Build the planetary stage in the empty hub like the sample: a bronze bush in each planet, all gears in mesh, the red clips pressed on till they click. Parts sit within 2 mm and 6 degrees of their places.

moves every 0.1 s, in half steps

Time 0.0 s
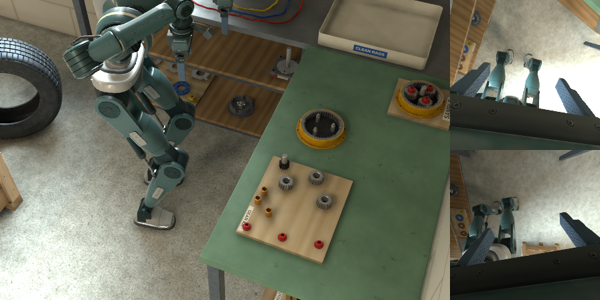C549 R467794587499600500490500400110e404753549 L498813664500600500490500400110e503769739

hold
hold
B502497499
B503494497
B505491496
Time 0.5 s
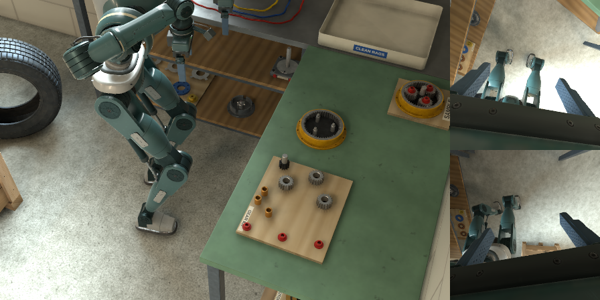C549 R467794585499600500490500401110e404753548 L498813662500600500490500401110e503769738

B506488495
B508485494
B510482492
B511479491
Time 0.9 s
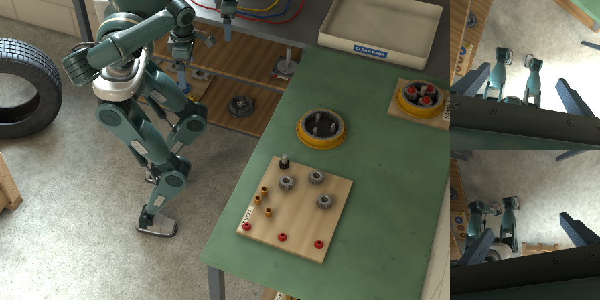C549 R468794577499600500488500401110e404753542 L501813653500600500488500401110e507769730

B512477490
B513474490
B515472488
B516470487
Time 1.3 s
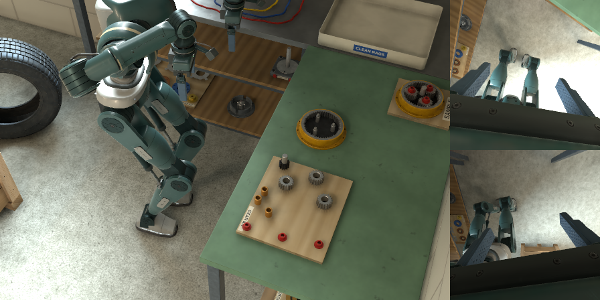C549 R469794564499600500484500401110e404753531 L505813639500600500484500401110e513769716

B517468486
B518466486
B519464485
B519462484
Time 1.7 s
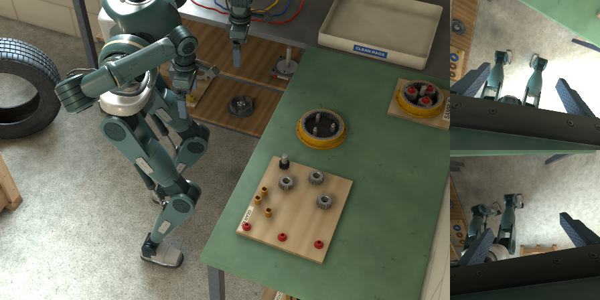C549 R471794546499600500480500402110e404753517 L509813620500600500480500402110e521769697

B520461484
B521460483
B521460483
B521459482
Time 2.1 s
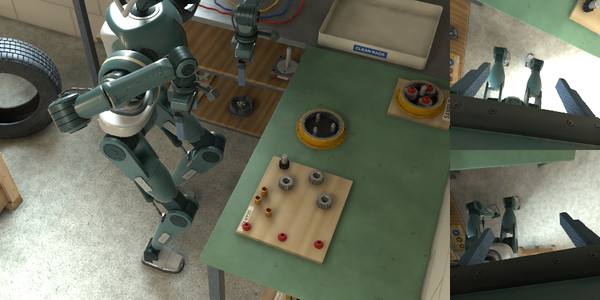C549 R471794526499600500475500403110e403753500 L513813597500600500475500403110e528769674

B522458482
B522458482
B522458483
B521459483
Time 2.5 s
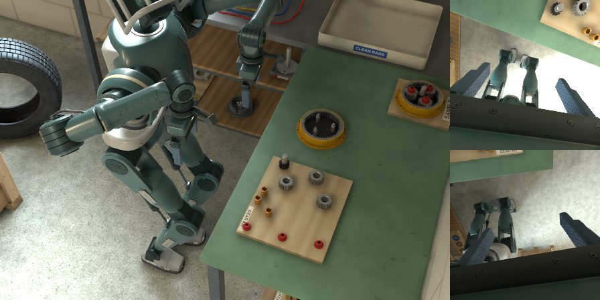C549 R471794504499600500470500404110e401753482 L516813573500600500471500404110e535769649

B521459483
B521460483
B520461483
B520462484
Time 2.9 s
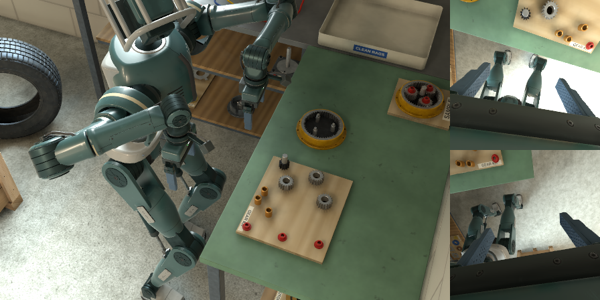C549 R469794484499600500466500406110e399753465 L518813551500600500466500406110e541769625

B519463485
B519465485
B517467485
B516469486
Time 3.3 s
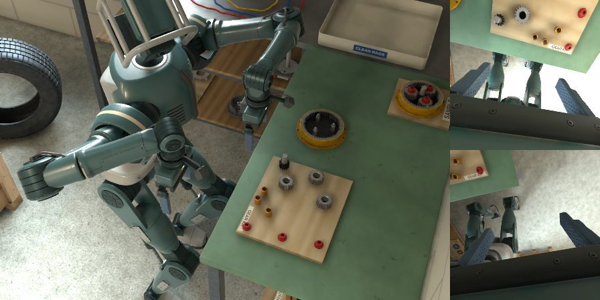C549 R467794466499600500462500408110e396753450 L518813531500600500462500408110e544769604

B515470488
B515472489
B513475490
B512478491
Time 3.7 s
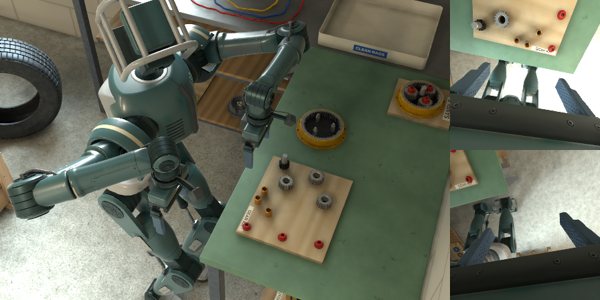C549 R464794453499600500459500409110e393753439 L518813516500600500459500409110e547769587

B510481492
B509484493
B507487494
B506489495
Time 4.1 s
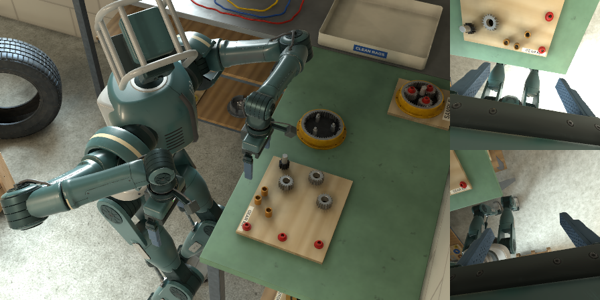C549 R463794445499600500457500410110e391753432 L518813507500600500457500410110e548769577

B504492496
B503495498
hold
hold
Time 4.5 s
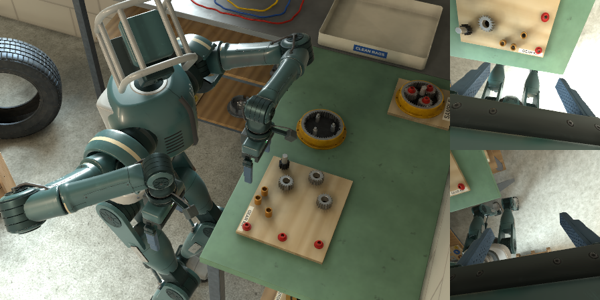C549 R462794443499600500457500410110e390753429 L518813504500600500457500410110e548769574

hold
hold
hold
L504514499500500500460
L506530499500498500460
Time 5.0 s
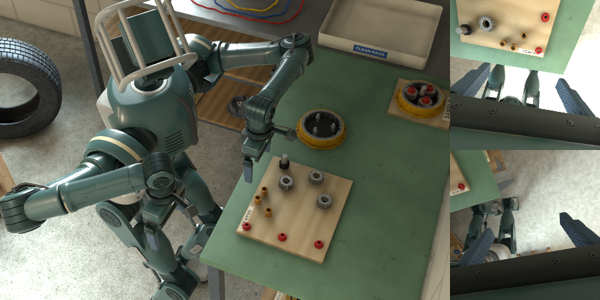C549 R462794443499600500457500410110e390753429 L518814505500600500457500410110e548769574

L512556500500496500460
L517576497500496500500
L521592498500496500460
L523600496500494500460
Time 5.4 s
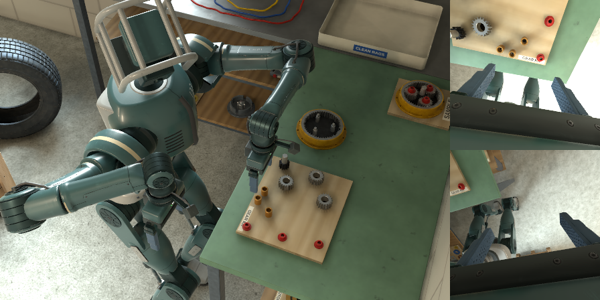C549 R462794443499600500457500410110e390753429 L521828504500600500459500409090e550777574

L525604499500494500460
L525604497500494500460
L523598498500494500466
L519586498500494500500e502536500
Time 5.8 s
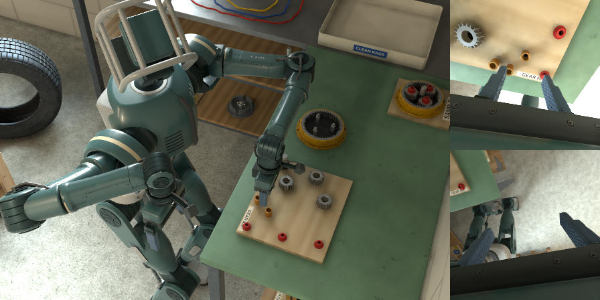C549 R462794443499600500457500410110e390753429 L526850504500600500463500407054e552789575

L513564498e500524500
L506540499e500516500
L502520500e500510500
Le500502500
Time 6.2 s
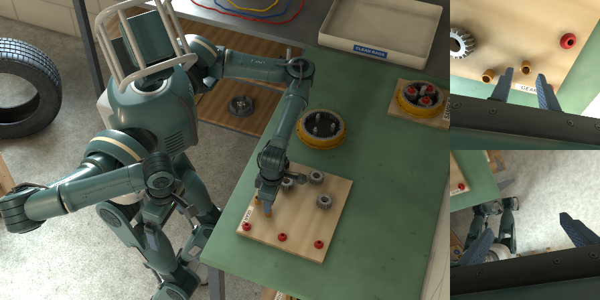C549 R462794443499600500457500410110e390754429 L528860504500600500465500407038e552793575

hold
hold
hold
L500508498
L498518498
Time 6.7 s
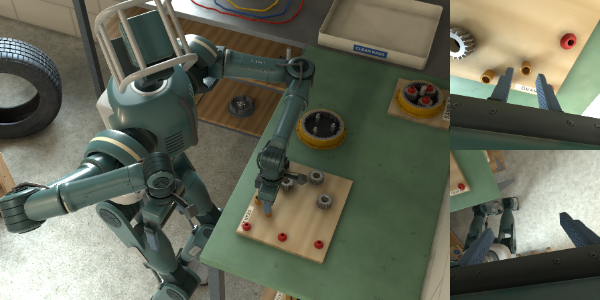C549 R462794443499600500457500410110e390754429 L528860503500600500465500407038e552793575

L498528500
L498532500
L498532498
L498524498
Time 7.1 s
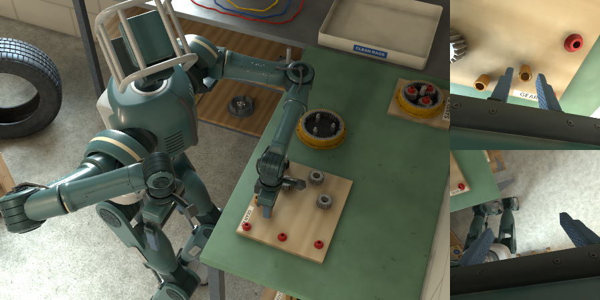C549 R462794443499600500457500410110e390754429 L528866503500600500464500407038e551796574

L500514500
hold
hold
L500500500500500500472
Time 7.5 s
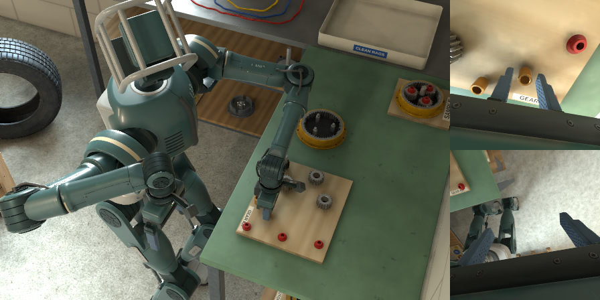C549 R462794443499600500457500410110e390754429 L528868503500600500464500407038e551797574

hold
hold
hold
hold
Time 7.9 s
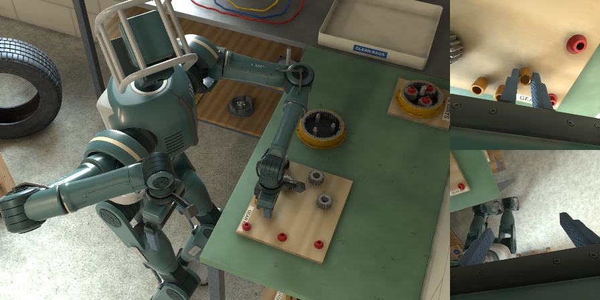C549 R462794443499600500457500410110e390754429 L528868503500600500464500407021e551797574

hold
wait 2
L500484500
L502468502
L508446510
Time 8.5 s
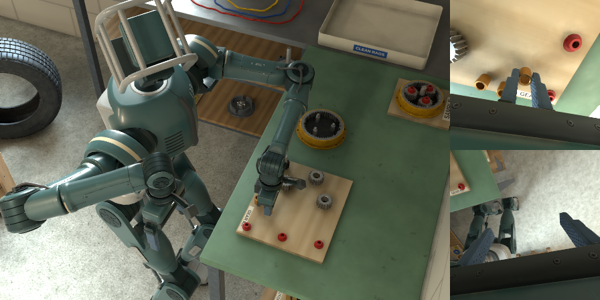C549 R462794443499600500457500410110e390754429 L528864503500600500464500407021e551796574

L515438525500498500500
L532448547
L548468568500498500500
L557486583502496502500
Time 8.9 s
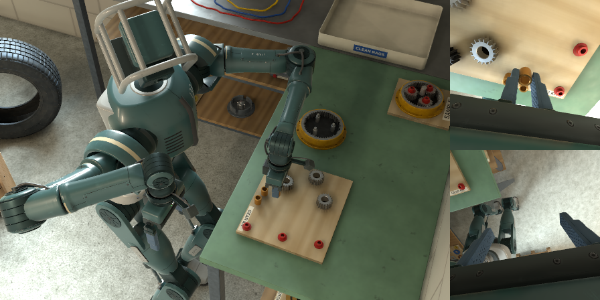C549 R462794443499600500457500410110e390754429 L536855514500600499466499406021e553790586

L562494590502496500500
L563500592500496500500
L563500594
L561500594502496500500
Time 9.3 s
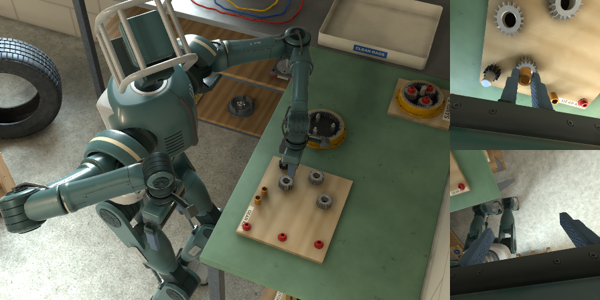C549 R462794443499600500457500410110e390754429 L549854534500600499468499405021e551790607

L561500592e477496587
L563500592500496500500e470494582
L563502592500496500500e466492579
L563502592
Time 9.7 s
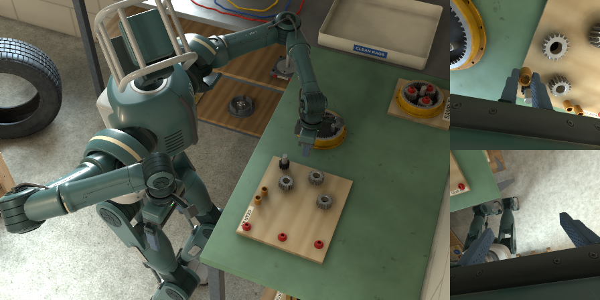C549 R462794443499600500457500410110e390753429 L562855553499600500471499404021e545789625

L563498592500496498500
L563498592500496498500
L563500592502496500500
L563500592
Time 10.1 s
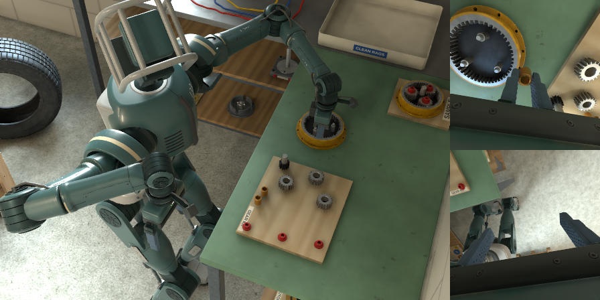C549 R462794443499600500457500410110e390754429 L575854572499600500473500404021e538790637

L562500590500496500500
L552500577
L543502561
L527508538
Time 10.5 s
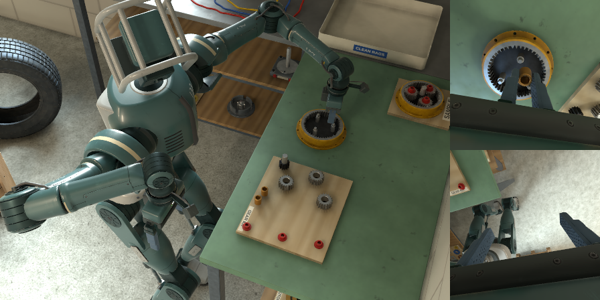C549 R462794443499600500457500410110e390754429 L586855588499600500475499403021e534791642

L515514519
L505510507
L500504502500498500500
hold
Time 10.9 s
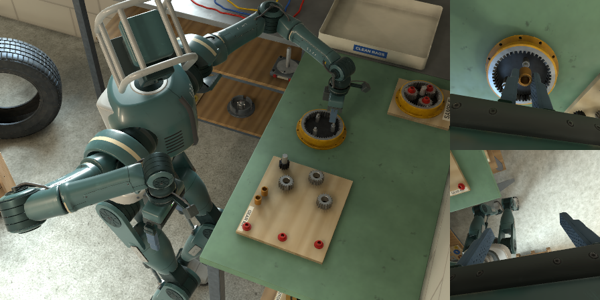C549 R462794443499600500457500410110e390754429 L587856589500600500475500403021e533791642

hold
L504504499500500498500
L509508498
L507514497
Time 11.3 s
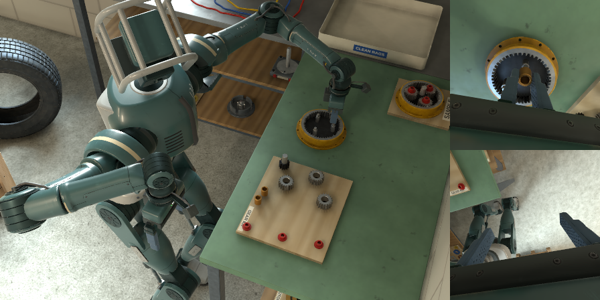C549 R462794443499600500457500410110e390754429 L588858589501600500475500403021e534791642

L505518497
L502520498
L502520500
L500522500
